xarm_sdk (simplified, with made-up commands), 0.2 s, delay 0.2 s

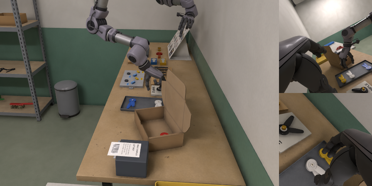R 279 -217 922, 0 0 -100, 71 70 0, 52, tips 15 13 125, 24 80 126, 5 80 125, -11 40 66, -27 38 59. L 240 151 1150, 0 -58 -82, -34 77 -54, 96, tips 15 12 123, 26 -105 124, 5 -106 125, -11 -40 66, -27 -38 60. Base. Camera 860 -1228 1468, -50 74 -44, 83 56 0
right.set_servo_cartesian([279.2, -217.1, 922.4, 180.0, 0.3, 134.8])
right.set_gripper_position(459)
right.move_thumb(14.9, 13.4, 124.5)
right.move_index(23.5, 80.3, 125.5)
right.move_middle(5.0, 80.1, 125.4)
right.move_ring(-11.3, 40.0, 65.9)
right.move_little(-27.1, 37.8, 59.2)
left.set_servo_cartesian([240.0, 151.3, 1150.2, -146.5, -11.4, -163.4])
left.set_gripper_position(850)
left.move_thumb(15.0, 12.3, 123.0)
left.move_index(25.9, -105.4, 124.4)
left.move_middle(5.0, -106.2, 125.3)
left.move_ring(-11.3, -39.9, 65.9)
left.move_little(-27.1, -37.7, 59.9)
base.move(0.0, 0.0, 0.0)

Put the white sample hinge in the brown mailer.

right.set_servo_cartesian([296.8, -201.5, 863.0, 179.9, 0.0, 136.8])
right.set_gripper_position(462)
right.move_thumb(14.8, 13.5, 124.5)
right.move_index(23.7, 80.5, 125.6)
right.move_middle(5.0, 79.9, 125.4)
right.move_ring(-11.4, 40.2, 65.6)
right.move_little(-27.3, 37.5, 59.0)
left.set_servo_cartesian([240.5, 151.4, 1150.4, -146.4, -11.4, -163.4])
left.move_thumb(15.0, 11.9, 123.1)
left.move_ring(-11.0, -40.0, 66.5)
left.move_little(-26.8, -37.8, 59.8)
base.move(0.0, -0.1, 0.0)
